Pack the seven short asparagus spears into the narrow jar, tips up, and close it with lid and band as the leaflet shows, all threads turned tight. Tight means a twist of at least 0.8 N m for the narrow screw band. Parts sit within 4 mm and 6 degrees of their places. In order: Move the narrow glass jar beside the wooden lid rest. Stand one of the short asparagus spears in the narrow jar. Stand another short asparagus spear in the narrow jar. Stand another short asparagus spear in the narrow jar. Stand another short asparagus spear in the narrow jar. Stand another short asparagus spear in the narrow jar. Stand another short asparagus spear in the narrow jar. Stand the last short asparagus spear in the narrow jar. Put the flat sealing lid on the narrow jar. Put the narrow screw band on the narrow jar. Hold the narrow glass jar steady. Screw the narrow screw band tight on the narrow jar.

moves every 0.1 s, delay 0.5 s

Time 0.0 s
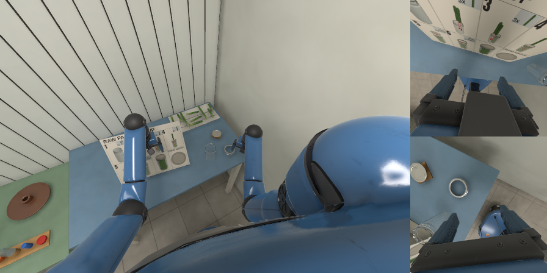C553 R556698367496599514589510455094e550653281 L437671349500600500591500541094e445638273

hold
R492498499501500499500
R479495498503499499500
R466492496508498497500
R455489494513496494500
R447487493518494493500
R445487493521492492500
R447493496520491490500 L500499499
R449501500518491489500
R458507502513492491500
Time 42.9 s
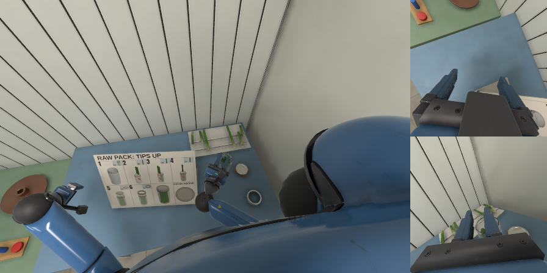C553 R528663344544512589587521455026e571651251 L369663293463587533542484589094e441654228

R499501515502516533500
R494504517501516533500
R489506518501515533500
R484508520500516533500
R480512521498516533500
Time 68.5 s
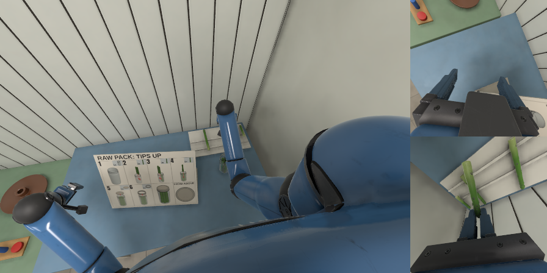C553 R535666391521589541404511524013e540648297 L369663293463587533542484589094e441654228

R487499454510496496500
R491504464507495494500
R494506475504496494500
R497505488501497497500
R499502497500499499500
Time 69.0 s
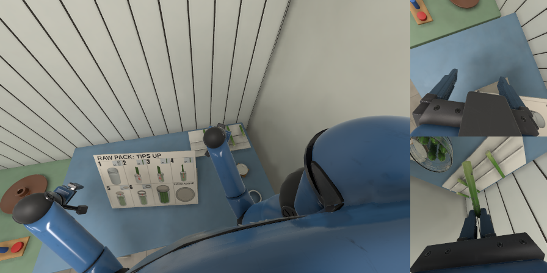C553 R524651367522569569406496534013e545655269 L369663293463587533542484589094e441654228

hold
hold
hold
hold
R500500499
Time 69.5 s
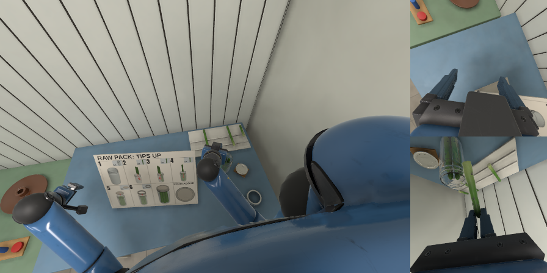C553 R519652349522559578404500527013e558653255 L369663293463587533542484589094e441654228

R499501499
hold
hold
hold
R508496498508500498500
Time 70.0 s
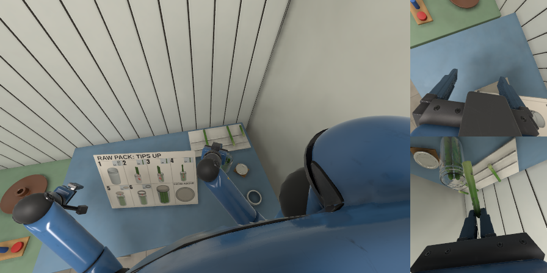C553 R519652349522559578404500527013e559653255 L369663293463587533542484589094e441654228

R516492496517500495500
R521490494522500494500
R523489493524500493500
R522488493525500493500
R520490493523500494500
R514499494518499495500
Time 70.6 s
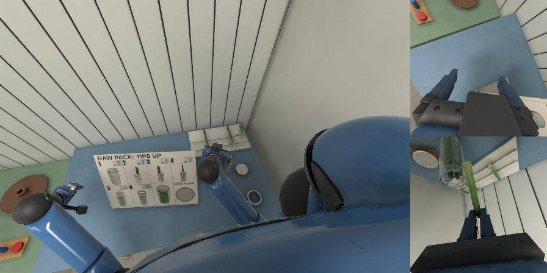C553 R520652349523555581404500527013e561653253 L369663293463587533542484589094e442654228

R509508496512500496500
R505518498506500498500
R502526500
R501529500
R500530500500501500500
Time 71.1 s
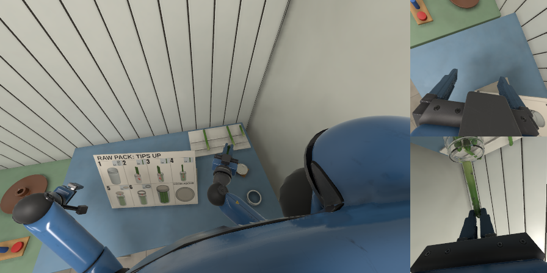C553 R532646345527512596404500527013e579646241 L369663293463587533542484589094e441654228

R500529500
R500527500
R500523500
R500517500499500500510
R500509500
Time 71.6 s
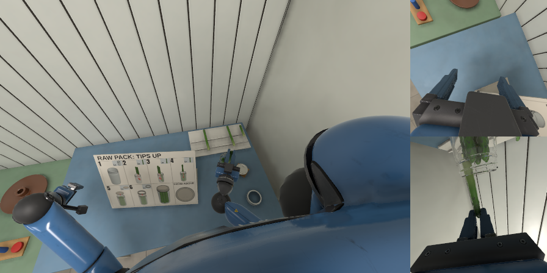C553 R534657344526500596404500526013e581644239 L369663293463587533542484589094e441654228

hold
hold
hold
hold
R498494489
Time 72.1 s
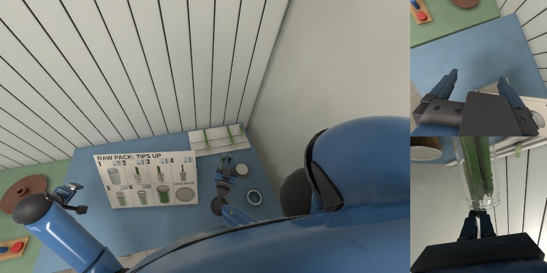C553 R534671344527500596404500527013e579646241 L369663293463587533542484589094e441654228

R495487480500500500503
R496484483498502502500
R500485490496506503500
R505488504492511504500
R509491519486516507500
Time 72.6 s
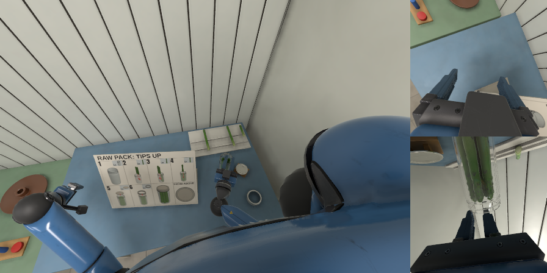C553 R534671344527500596404500527023e579646241 L369663293463587533542484589094e441654228

R514496532480519509500
R516501542475519510500
R516506549474513509500
R514512553474507507500
R513518553474502505500
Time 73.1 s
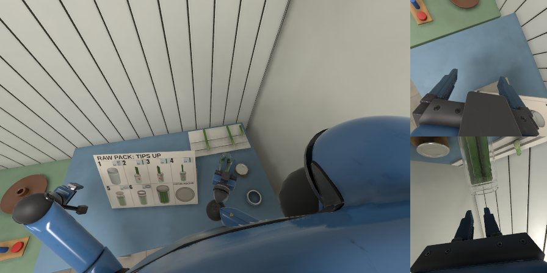C553 R534664338535508593407498536026e582646246 L368663293463587533542484589094e441654228

R512520552474497505500
R512522551475493505500
R513523550477490505500
R515524549477488505500
R516524548478485507500
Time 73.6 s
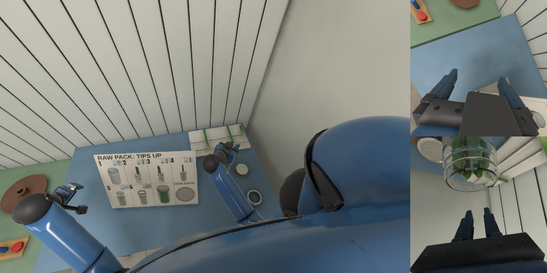C553 R542666362554552566420508559026e553654258 L369663293463587533542484589094e442654228

R517524547480483509500
R518524545482481511500
R519522542486480513500
R520518539491480515500
R517512531497484514500
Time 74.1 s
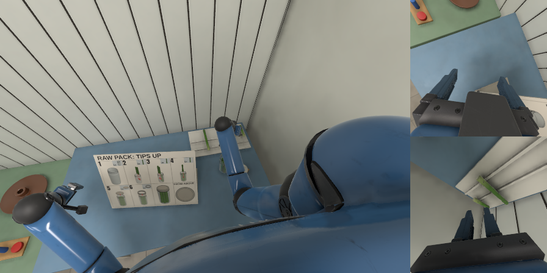C553 R550679390541582540412525540026e542651291 L369663293463587533542484589094e441654228

R513507522501489511500
R508503512502494506500
R503500504501498502500
hold
R499500500
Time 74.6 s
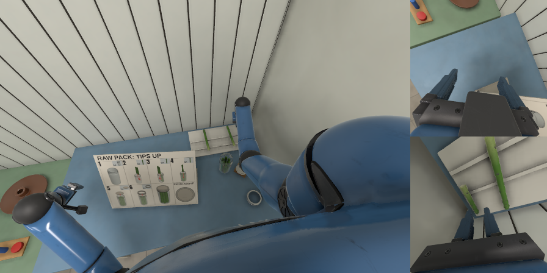C553 R560691415510597522401511499026e550634322 L369663293463587533542484589094e441654228

hold
R500508501
R500517503499500500500
R500519504
R500517504
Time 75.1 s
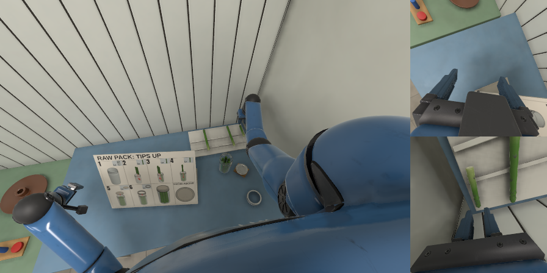C553 R563693421497597523401500489026e556628329 L369663293463587533542484589094e441654228

R500515503
R499511503
R499507501
R500502500
hold
